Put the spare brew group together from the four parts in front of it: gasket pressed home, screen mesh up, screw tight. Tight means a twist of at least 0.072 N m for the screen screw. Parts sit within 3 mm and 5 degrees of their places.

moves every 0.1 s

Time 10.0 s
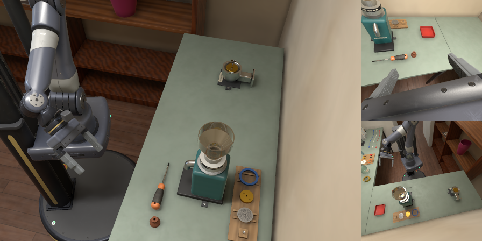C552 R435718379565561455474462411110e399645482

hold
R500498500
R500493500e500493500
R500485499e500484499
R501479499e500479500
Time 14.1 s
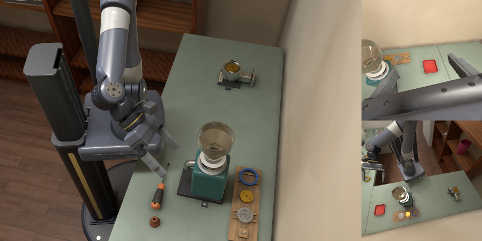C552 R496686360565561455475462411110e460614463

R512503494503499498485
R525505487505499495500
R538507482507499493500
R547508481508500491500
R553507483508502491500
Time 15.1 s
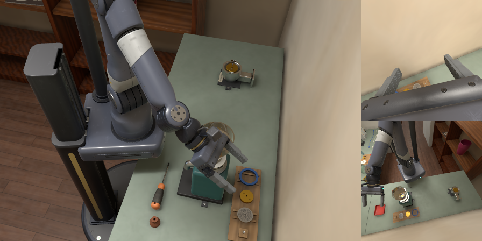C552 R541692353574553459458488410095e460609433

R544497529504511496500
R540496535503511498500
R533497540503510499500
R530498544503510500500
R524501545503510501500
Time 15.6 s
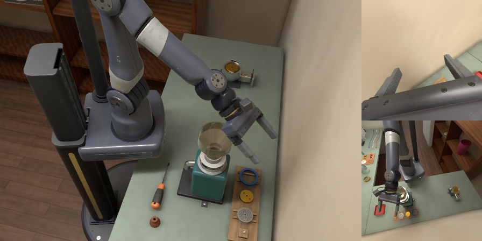C552 R563691375565554447439496421095e461609434

R520505548504511502500
R516510548504513503500
R512516547503514503500
R508525543502515503500
R504533539502516503500
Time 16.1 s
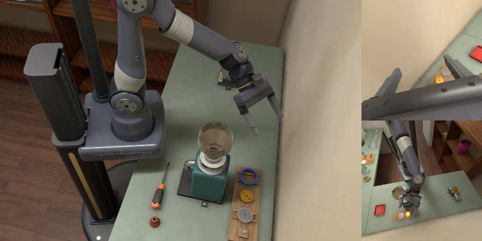C552 R570700401546560435420496440095e474611435

R501541531502516502500
R499547523501516502500
R498551515501514501500
R498554511501513500500
R497554507502512500500
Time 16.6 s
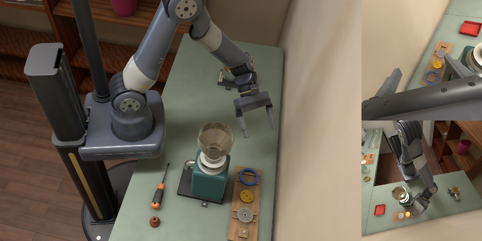C552 R569728411525562426407495464095e502621444

R497555504502511499500
R496554501502510499500
R496554500502510499500
R495553498502510498500
R494549497502510498500
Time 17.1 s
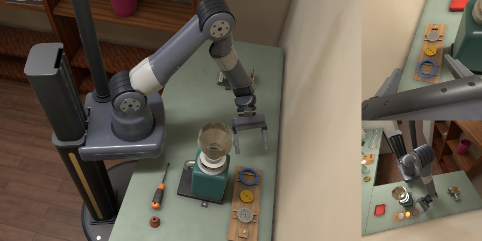C552 R567758412512564424401499483095e525640449

R495540497501508499500
R496528497500505499500
R497513498
R498503499501501500500
hold
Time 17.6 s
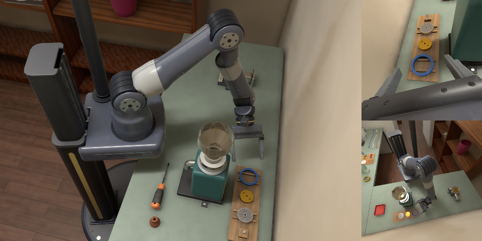C552 R566768411507564424400500491095e533650450

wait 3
R499499499
hold
R499499499
hold
hold
R501507494500500500489
R503515488
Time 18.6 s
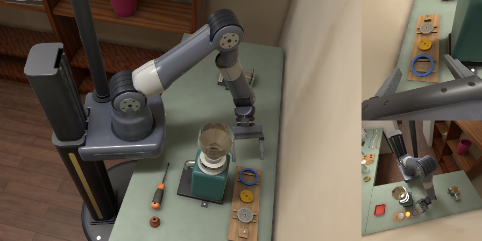C552 R566769410507564424400500490094e534651449

R505520485
R506522484
R505522484
R504521487
R501517492
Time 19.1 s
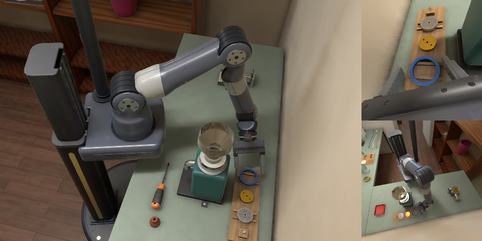C552 R569780402507564424400499491084e541661444

R500512497
R499506500
R499501500
hold
R499499499500500500478
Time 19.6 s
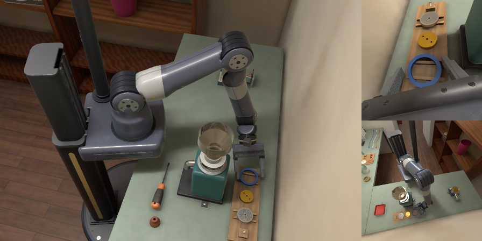C552 R569784401507564424400500490084e542665444

hold
hold
hold
hold
hold
R499498500
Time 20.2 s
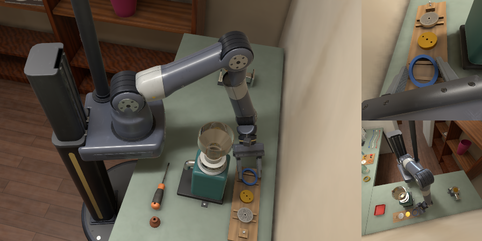C552 R569784401507564424400499490062e542665444

R499493500
R499487500
R499485500
R499487499
R499492499
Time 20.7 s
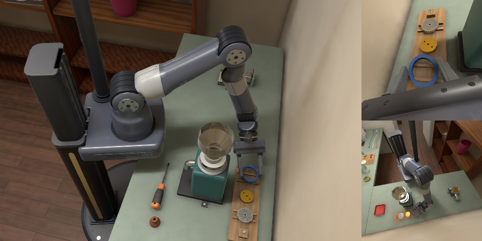C552 R569778401507564424400500490062e540660443

hold
hold
hold
R500498510500495499500
R500496522500491499500
R499493533500486500500
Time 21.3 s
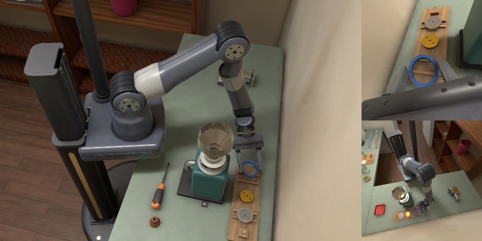C552 R569777408514564425402500481062e539658447

R499492539500483500500
R499491543500482500500
R499492544500482500500
R499492545500482500500
R499492545500482500500
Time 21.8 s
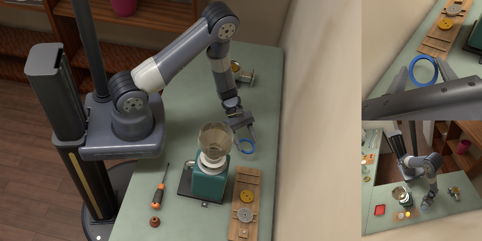C552 R569773429537564432412500452062e531652463

R499491545501482500500
R499492545501481500500
R499492546500481500500
R499493546500482500500
R498493546500482500500
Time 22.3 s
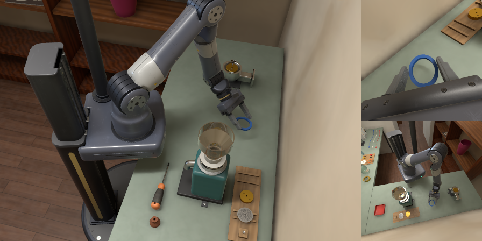C552 R569769457559564451436500423062e521648476

R498493546500481500500
R498493547501481500500
R498494547501482500500
R497494547500482500500
R497494547500481500500
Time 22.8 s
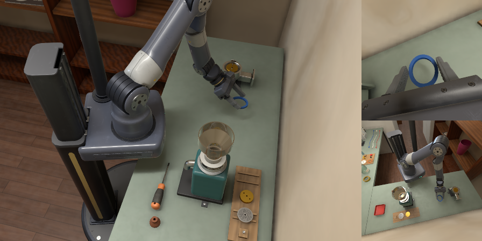C552 R568765484572564474467499406062e512645484

R497494547501481500500
R496494548501482500500
R496494549500482500500
R495495548500482500500
R495495548501481500500
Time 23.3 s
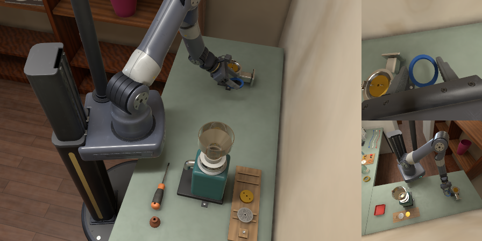C552 R566763511577564501501499400062e505644490

R495495549501481500500
R495495548500482500500
R494495546500483500500
R495496536501486500500
R496497524501490500500
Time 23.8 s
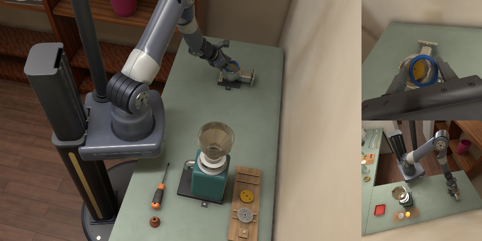C552 R563761535573564523531500405062e501645493

R498498514500494500500
R499498508500497500500
hold
R499499500501499500500
hold
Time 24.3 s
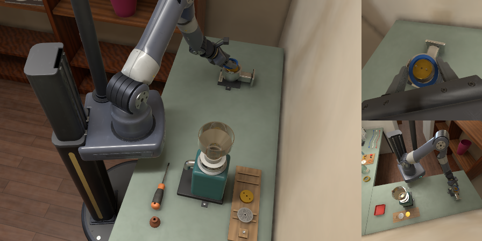C552 R563760538572564527536500407062e500645494

hold
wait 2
R504504502
R507510506
R508513507
R506512506
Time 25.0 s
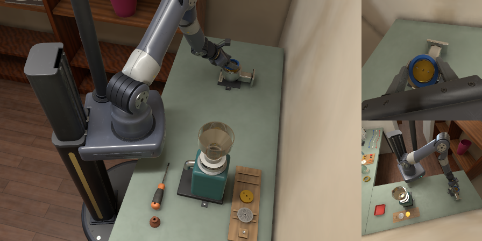C552 R565764540572564527535500406062e503649496

R504510503500500500500
R501508501500500500514
R500504500
hold
R499499499
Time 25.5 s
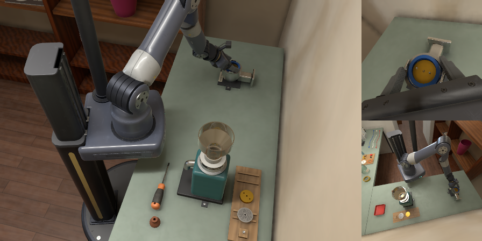C552 R567768542572564527535500406076e504652498

hold
R499496499
R499493499
R500494499
R500497499
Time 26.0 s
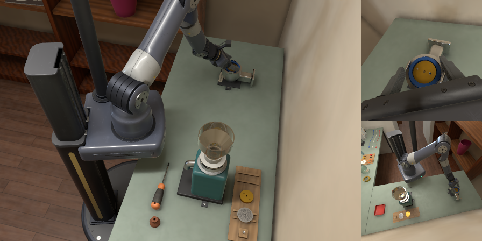C552 R566766541572564527535500406076e503651497

R500498499
hold
hold
R499499499500500500473
hold
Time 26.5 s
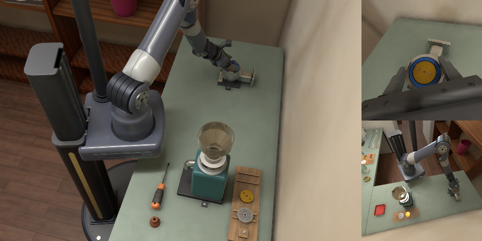C552 R566766541572564527535500406071e503651497

hold
hold
hold
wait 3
R499504499
R499508499
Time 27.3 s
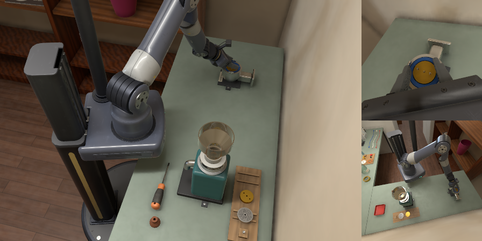C552 R566766541572564527535500406049e503651497

R499509499
R499507499
R499506499
R499507499
R499510499
